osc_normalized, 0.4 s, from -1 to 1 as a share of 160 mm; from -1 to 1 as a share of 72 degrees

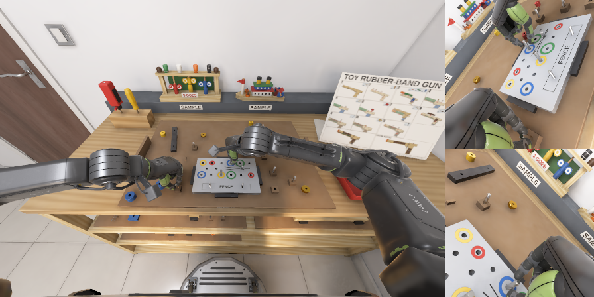R 471 -32 53, 4 2 -100, 96 28 4, 5, tips 15 32 124, 15 62 126, 7 42 70, -10 40 63, -22 40 56. L 363 159 50, 0 0 -100, -81 59 0, 0, tips 15 -36 124, 16 -55 126, 7 -45 65, -10 -41 59, -22 -41 53. Base. Head 0 46. Camera 103 1 493, 69 0 -72, 0 -100 0

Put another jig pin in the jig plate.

[0.000, 0.004, 0.049, 0.000, 0.000, 0.000, 0.90, 0.000, 0.000, 0.000, 0.000, 0.000, 0.000, 0.000, 0.006, 0.013, 0.001, -0.001, 0.008, 0.002, -0.002, 0.009, 0.001, 0.001, 0.054, 0.000, 0.000, 0.000, 1.00, 0.000, 0.000, 0.000, 0.000, 0.000, 0.000, 0.000, 0.000, 0.000, 0.000, 0.000, 0.000, 0.000, 0.000, 0.000, 0.000, 0.000, 0.000, 0.000, 0.000]
